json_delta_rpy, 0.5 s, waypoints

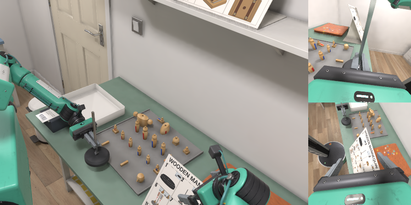R 587 -246 1145, -4 66 -75, 97 21 13, 110. L 399 237 919, 33 -92 -23, -94 -34 0, 7. Base. Camera 247 -639 1795, 34 73 -60, 92 -39 5

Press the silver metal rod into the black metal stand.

{"right": {"position": {"x": -0.5, "y": -0.3, "z": 0.2}}, "left": {"position": {"x": -10.2, "y": -19.7, "z": -38.3}, "rotation": {"roll": -0.4, "pitch": 0.0, "yaw": -0.4}, "grip": 0.00}, "base": {"forward": 0.0, "left": 0.1, "turn_left": 0.0}}
